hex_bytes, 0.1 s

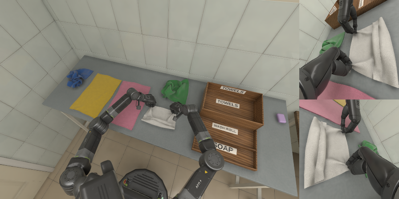R 109 979 493, -1 100 2, -60 -3 80, 0, tips 13 51 119, 17 56 125, 3 55 125, -13 50 122, -28 52 109. L -61 979 558, 3 100 0, -98 3 -20, 0, tips 14 -46 121, 18 -57 125, 3 -53 124, -13 -51 122, -28 -53 109. Base. Camera 1010, -6 84 54, 100 7 0

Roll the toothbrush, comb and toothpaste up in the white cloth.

80B7F67DA7F97F5800FFF8008008008008008007FC7F07F980080080080080080080C80C7DC8057F5800FFF80080080080180F7FA80080080080080080080080C800800800800
